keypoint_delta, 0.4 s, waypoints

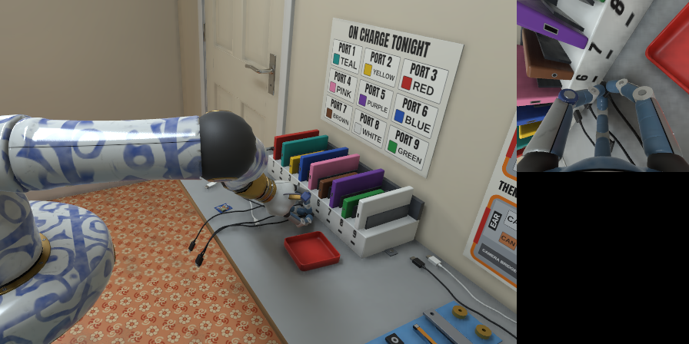R 145 558 824, 71 61 36, -54 80 -27, 7, tips 0 -5 145, 14 7 146, -13 7 146. Base. Camera 1367, 2 47 88, 100 -4 0

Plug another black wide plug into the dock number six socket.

R500500500496505498504494502t500503498i482496491m516496492 B500500500
